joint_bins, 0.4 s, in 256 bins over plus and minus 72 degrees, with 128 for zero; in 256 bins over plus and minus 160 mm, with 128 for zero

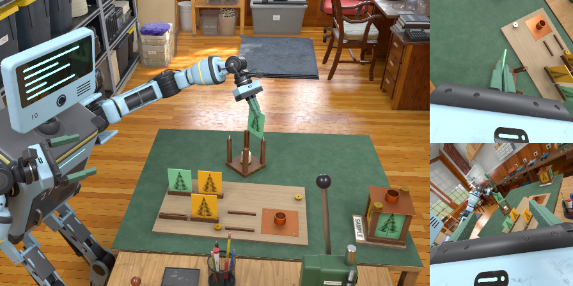R joints 96 50 -14 134 -88 60 42, 405 -139 415, 48 87 -7, 81 -47 -35, 110. L joints 138 65 -86 57 -75 78 -31, 627 561 238, 56 -25 -79, -40 -91 0, 2. Torso joints 371. Base. Camera 1130 -783 1028, -39 75 -54, 89 45 -2

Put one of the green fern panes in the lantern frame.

128 128 128 128 128 128 128 255 126 129 129 129 130 125 126 0 128 128 128 128
